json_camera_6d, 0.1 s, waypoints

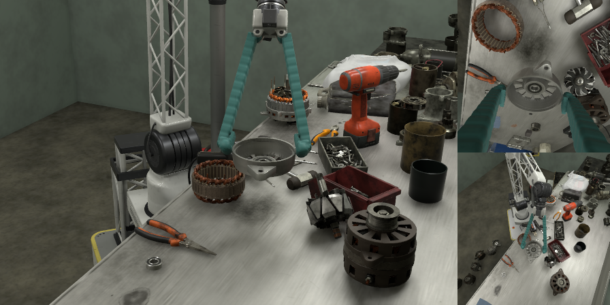R 75 -14 1369, -6 96 -26, 99 4 -9, 135. Camera 715, 0 -91 -41
{"arm": {"position": [0.075, -0.014, 1.369], "rotation": [0.078, 0.265, 0.961, 0.995, 0.040, -0.092], "gripper": 0.135}}

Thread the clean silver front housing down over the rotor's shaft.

{"arm": {"position": [0.082, -0.062, 1.435], "rotation": [-0.147, 0.253, 0.956, 0.982, -0.077, 0.171], "gripper": 0.121}}
